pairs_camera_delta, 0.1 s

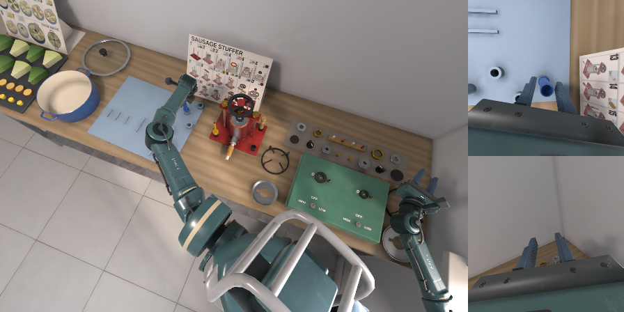R 665 71 787, 65 -66 37, 75 62 -22, 35. L -249 -270 1139, -29 14 95, 60 -75 29, 38. Base. Camera 1081, 2 -36 -93

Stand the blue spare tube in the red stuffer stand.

R: position x=+0 y=+0 z=+0 | L: position x=+0 y=+1 z=+0 grip=-38 | base forward=+0 left=+0 turn_left=+0.0
